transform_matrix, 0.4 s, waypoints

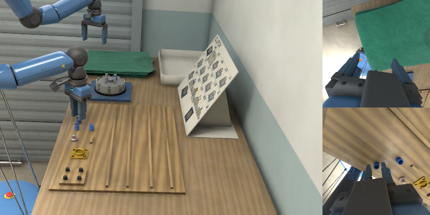R 342 -198 44, 0 0 -100, 41 -91 0, 30. L 553 352 137, 0 0 -100, 72 -70 0, 94. Base. Camera 43 -1519 777, 38 80 -46, 91 -40 7
right matrix: 0.912 0.409 -0.001 0.342 0.409 -0.912 -0.001 -0.198 -0.002 0.000 -1.000 0.044; gripper: 0.030
left matrix: 0.696 0.718 -0.002 0.553 0.718 -0.696 0.003 0.352 0.000 -0.004 -1.000 0.137; gripper: 0.094
base: 0.000 0.000 0.000

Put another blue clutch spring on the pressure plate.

right matrix: 0.913 0.409 0.000 0.342 0.409 -0.913 0.000 -0.197 0.000 0.000 -1.000 0.035
